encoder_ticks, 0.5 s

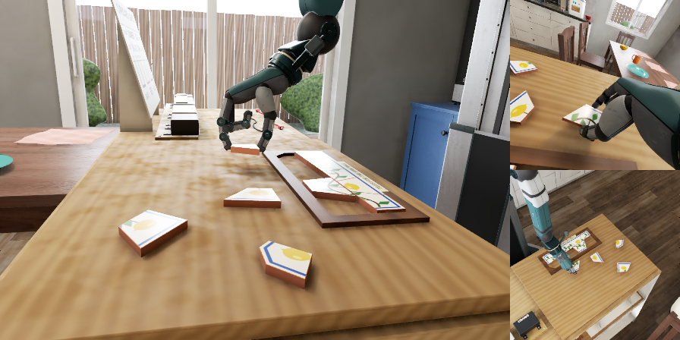R joints -6 76 103 -42 35, 581 86 65, 15 36 -92, 93 -36 1, 27, tips 14 17 124, 15 72 125, 7 44 67. Torso joints 936. Camera 726 674 203, -26 -92 -29, -96 26 3
1980,2915,3220,1565,2445,27,14,17,124,15,72,125,7,44,67,936

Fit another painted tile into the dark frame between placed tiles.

1950,2918,3355,1464,2350,12,15,22,123,15,67,125,7,44,67,936
